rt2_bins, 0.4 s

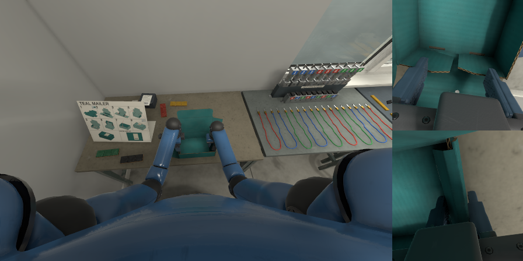R 487 -142 29, 1 2 -100, 2 -100 -2, 31. L 485 84 85, 2 -1 -100, -100 4 -2, 84. Base. Camera 94 -4 858, 53 -4 -85, -7 -100 0

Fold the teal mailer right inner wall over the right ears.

0 128 125 135 128 129 128 201 128 128 128 128 128 128 26 128 128 128
